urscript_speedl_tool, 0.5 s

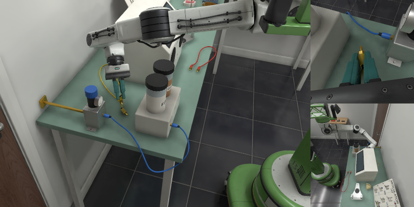R -107 699 815, 17 73 -66, -97 0 -25, 13. Base. Camera 1644, 3 67 74, 100 -4 0

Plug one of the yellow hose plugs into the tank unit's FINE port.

speedl(in_tool([0.065, 0.005, -0.044, -0.07, 0.00, 0.08]), a=5)
rq_move(255)
set_base([0.000, 0.000, 0.000])
